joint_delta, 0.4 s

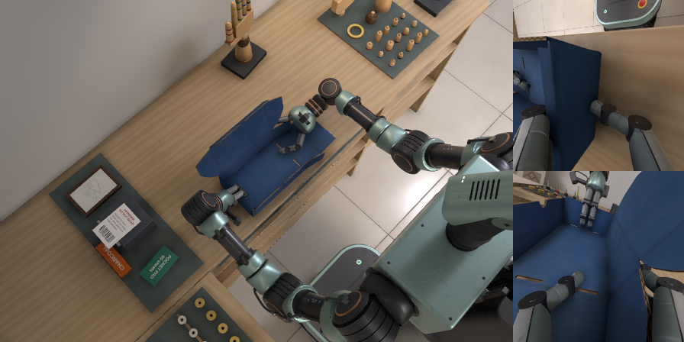R joints 27 4 57 74 -85 -26, 575 -56 24, 9 94 -34, 93 4 36, 48, tips 0 -29 144, 12 41 146, -12 32 146. L joints 23 7 85 37 -105 -81, 531 167 16, 1 -49 -87, -1 87 -49, 9, tips 0 -3 140, 12 -28 145, -12 -29 146. Torso joints 682. Base. Camera 158 432 1402, 27 -26 -93, -71 -71 -1

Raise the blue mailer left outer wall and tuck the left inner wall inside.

R496498489490515477499t500497502i500494500m500501501 L502501493503502498491t500488493i500514498m500514497 T499 B500500500
